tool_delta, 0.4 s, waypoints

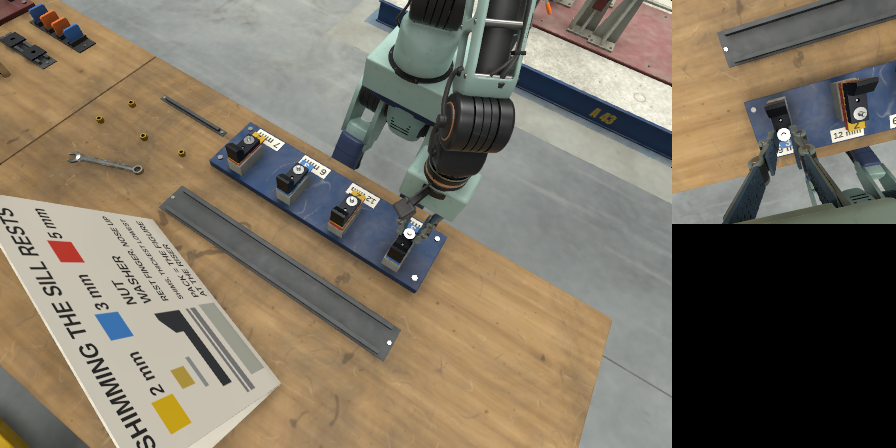R 187 588 305, 0 100 1, -84 0 55, 21. Base. Camera 689, 7 88 47, 100 -8 0

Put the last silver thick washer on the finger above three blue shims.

R500500508500500500496
